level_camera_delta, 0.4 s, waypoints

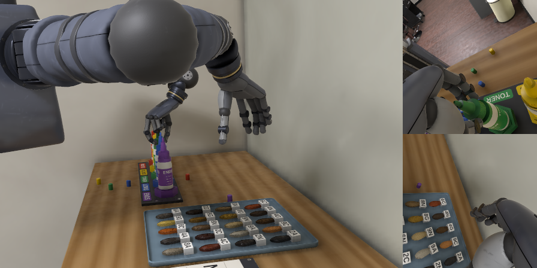R 68 158 856, 0 100 0, 57 0 82, 96, tips 15 -12 123, 21 106 124, 4 106 125, -13 107 122, -28 104 102. L -150 257 1346, 0 100 0, 91 0 41, 22, tips 14 -27 124, 24 -66 125, 5 -64 125, -10 -43 56, -22 -42 51. Base. Camera 395, -1 18 98, 100 5 0

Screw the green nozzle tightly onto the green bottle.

R500500501 L500503501500499500505t500503500i500497500m500497500r500500500l501501501 B500500500
